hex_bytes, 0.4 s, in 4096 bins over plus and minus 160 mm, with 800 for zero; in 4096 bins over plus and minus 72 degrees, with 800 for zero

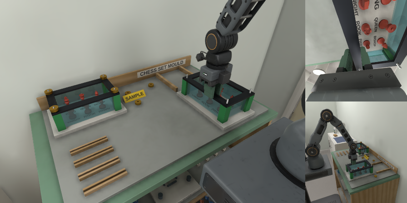R 209 382 585, 3 100 1, 85 -3 52, 25. Base. Camera 495, -1 58 81, 100 1 0

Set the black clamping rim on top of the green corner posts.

7E98097EF800800800FFF800800800
